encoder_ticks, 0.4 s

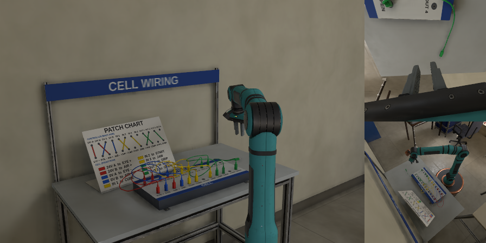R joints 36 -1 96 -7 74 42, 557 -388 199, 9 -21 -97, 97 23 4, 23. Camera -681 878 694, 79 -57 -24, -59 -81 -2
2455,2033,3136,1971,2892,2531,23

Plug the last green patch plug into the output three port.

2451,2024,3252,1930,2574,2284,23
